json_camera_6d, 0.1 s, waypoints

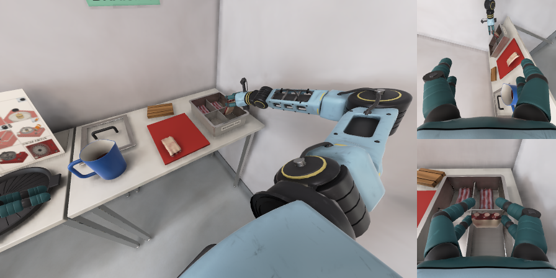R 124 -216 753, -46 -22 86, 86 -37 36, 32, tips 19 -26 130, 19 22 130, -19 34 131, -19 -33 131. L -320 44 225, 56 -42 71, 12 89 43, 112, tips 19 66 131, 19 -66 131, -19 -66 131, -19 66 131. Base. Camera 534, 0 -69 -72
{"right": {"position": [0.124, -0.216, 0.753], "rotation": [-0.240, -0.902, -0.360, 0.857, -0.371, 0.358], "gripper": 0.032, "thumb": [0.019, -0.026, 0.130], "index": [0.019, 0.022, 0.130], "middle": [-0.019, 0.034, 0.131], "ring": [-0.019, -0.033, 0.131]}, "left": {"position": [-0.320, 0.044, 0.225], "rotation": [0.818, 0.158, -0.554, 0.121, 0.893, 0.433], "gripper": 0.112, "thumb": [0.019, 0.066, 0.131], "index": [0.019, -0.066, 0.131], "middle": [-0.019, -0.066, 0.131], "ring": [-0.019, 0.066, 0.131]}, "base": [0.000, 0.000, 0.000]}

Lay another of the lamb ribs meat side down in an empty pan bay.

{"right": {"position": [0.127, -0.198, 0.766], "rotation": [-0.238, -0.903, -0.357, 0.861, -0.367, 0.353], "gripper": 0.032, "thumb": [0.019, -0.025, 0.130], "index": [0.019, 0.022, 0.129], "middle": [-0.019, 0.024, 0.130], "ring": [-0.019, -0.022, 0.129]}, "left": {"position": [-0.320, 0.045, 0.225], "rotation": [0.813, 0.157, -0.561, 0.123, 0.895, 0.430], "gripper": 0.112, "thumb": [0.019, 0.066, 0.131], "index": [0.019, -0.066, 0.131], "middle": [-0.019, -0.066, 0.131], "ring": [-0.019, 0.066, 0.131]}, "base": [0.000, 0.000, 0.000]}
